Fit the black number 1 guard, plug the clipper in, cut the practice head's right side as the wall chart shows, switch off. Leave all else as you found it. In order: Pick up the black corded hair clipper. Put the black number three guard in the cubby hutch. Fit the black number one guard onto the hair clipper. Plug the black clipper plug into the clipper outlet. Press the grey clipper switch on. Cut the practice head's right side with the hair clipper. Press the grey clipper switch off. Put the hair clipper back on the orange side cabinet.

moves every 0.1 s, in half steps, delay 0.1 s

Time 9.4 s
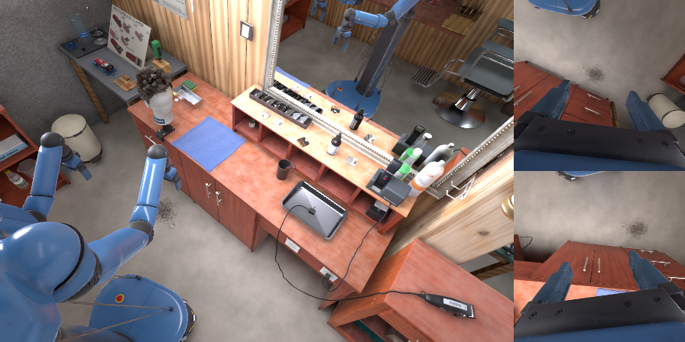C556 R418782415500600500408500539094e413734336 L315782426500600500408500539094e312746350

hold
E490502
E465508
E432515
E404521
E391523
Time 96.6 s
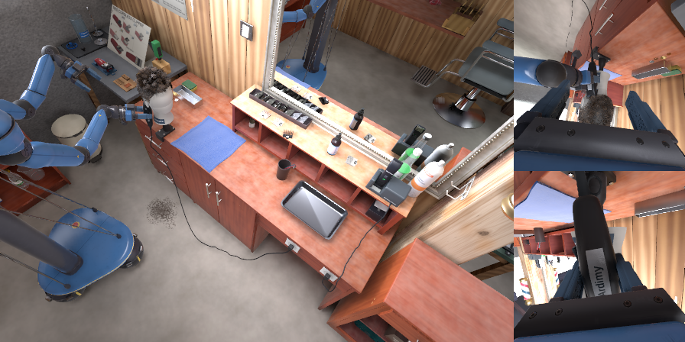C556 R370792540593525528469510594052e311771444 L298765561574564481525500597094e231760503

hold
hold
hold
hold
hold
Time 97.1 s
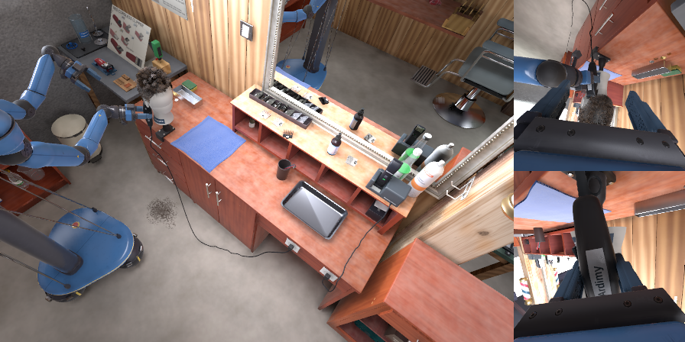C556 R370792540593526528469510594052e311771444 L298765561574564481525500597094e231759503

hold
R498486501503498497500
R496476501505496496500
R492474499504496502500
R488478497500498510500
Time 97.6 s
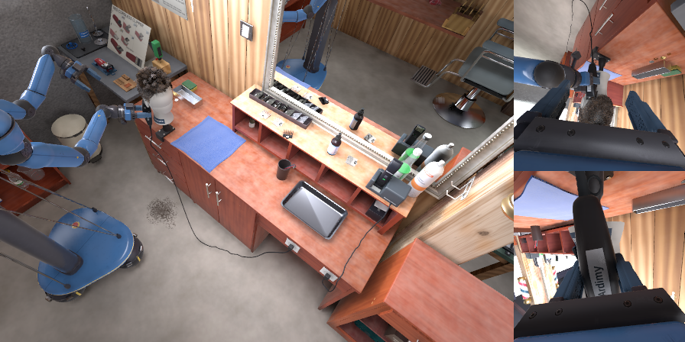C556 R370790540592524530467508594052e310771443 L298765561574564481525500597094e231760503

R485480497498498517500
R483480498498498517500
R486480498498500517500
R486480498497500518500
R486478498497500518500
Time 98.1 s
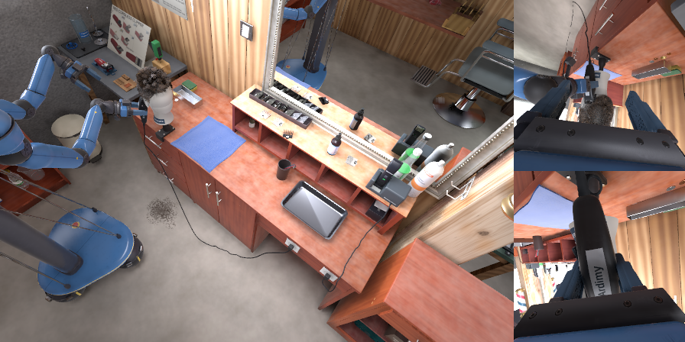C556 R365785540587538531464505593052e310772442 L298765561574564481525500597094e231759503

R488478497498500517500
R488478497498500517500
R488478497498500517500
R488478497498500517500
R489478496497500518500
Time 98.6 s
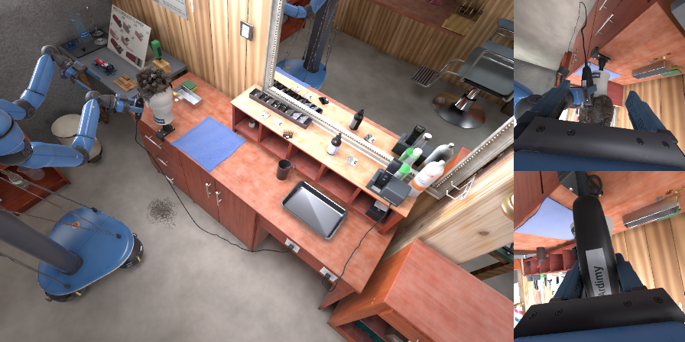C556 R361781539581550531464502593052e310771443 L298765561574564481525500597094e231759503

R489478496497500518500
R492476496495500517500
R492476496494500515500
R493476495491500515500
R493476495491502515500
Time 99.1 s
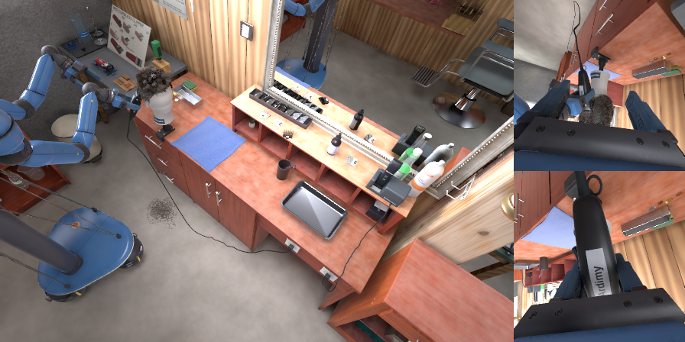C556 R358775538572564528463501593052e311768448 L298765561574564481525500597094e231759503

R493476498494502515500
R494476499497502515500
R496474501498502514500
R500476503502502509500
R504476505504502505500
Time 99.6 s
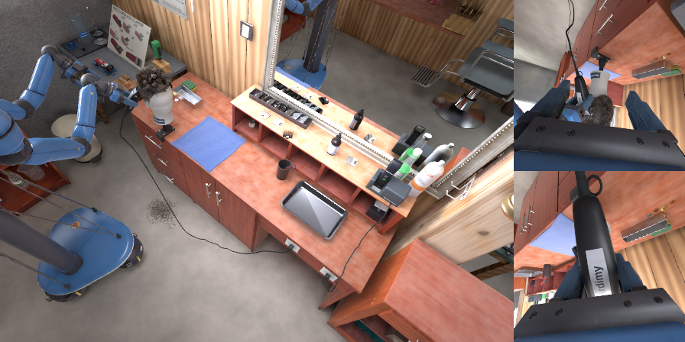C556 R356769538565572525465499594052e312764453 L298765561574564481525500597094e231759503

R507476505505504496500
R509474505505504493500
R507476505503504497500
R503474503501504504500
R501474502499504511500
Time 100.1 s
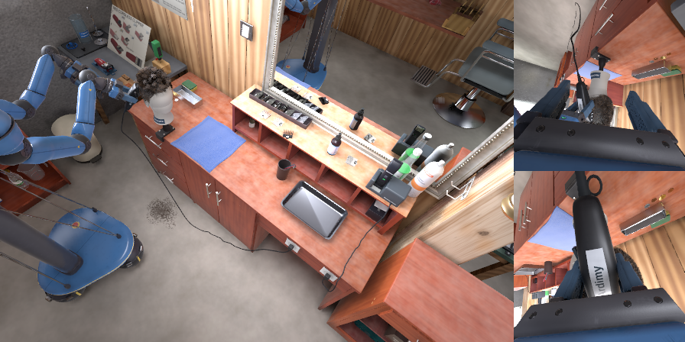C556 R357763540567570525468497595052e312762455 L298765561574564481525500597094e231759503

R498476501497504512500
R494476499499504508500
R486476496
R471472490
R458470485
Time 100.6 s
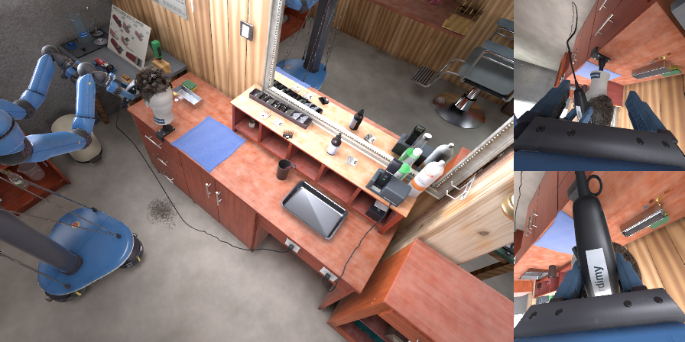C556 R355758539563574523470496595052e313758459 L298765561574564481525500597094e231759503

R440480479500494500500
R430496474501484502500
R443516474501466502500
R462530472500450503500
R474536464498438504500
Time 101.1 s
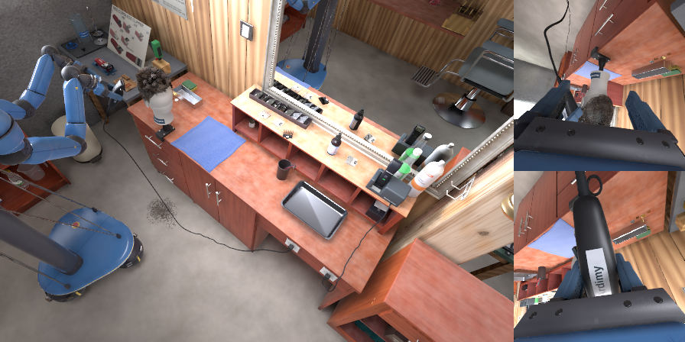C556 R340757534557574535453495588052e307764454 L298765561574564481525500597094e231759503

R481534457497432505500
R487532454494430505500
R492530455491430505500 L501500494499502498500
R497530454489430506500 L505512481495508494500
R498528456489430506500 L512524460493518488500
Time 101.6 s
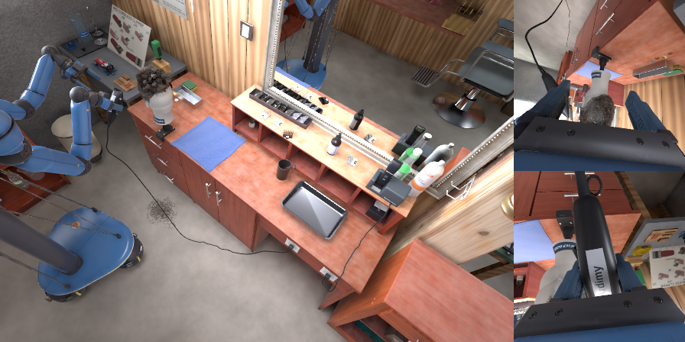C556 R336768521518579558407495536052e315777431 L298766560575563478528501596094e231760503

R496528457492430506500 L522534434491528479500
R492528455498430507500 L529540415487534472500
R484528451505430509500 L532540403484536464500
R476528448510430510500 L533536397483534460500
R471528444517434512500 L531538398482530458500
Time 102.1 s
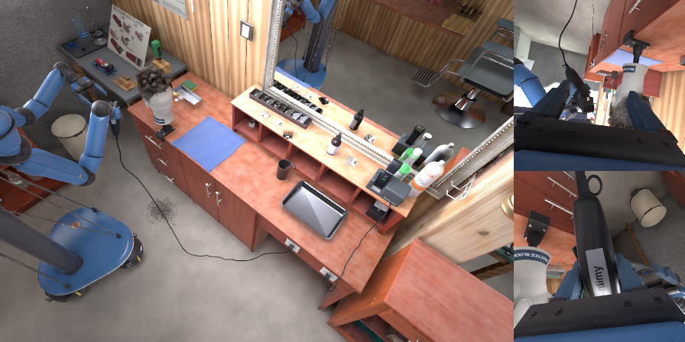C556 R333776508474578556405490470052e320781420 L306776537578536448556499583094e231767494

R468528444525438516500 L528544401479524458500
R469526443533442519500 L522550406476514460500
R474522442537450521500 L517554409473506463500
R482514448537464521500 L517554409472502466500
R489508458535474518500 L520552410473498470500
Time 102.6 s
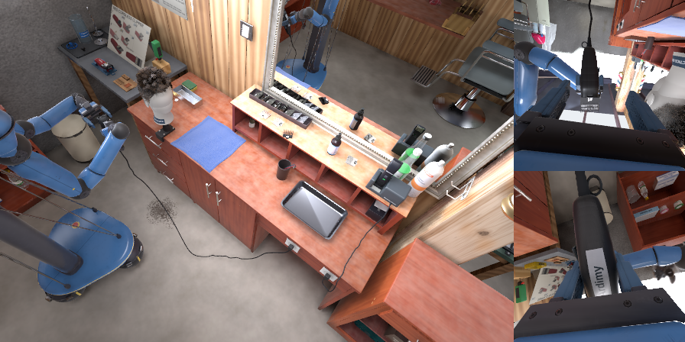C556 R326783494437556554431492428052e318784408 L312789513576497435564495576094e231774483

R496504470527484514500 L526544410477496475500
R498502481517492509500 L528536413481498477500
R498500491508496504500 L525526429488498482500
L518516449491498489500
L509506473495500494500
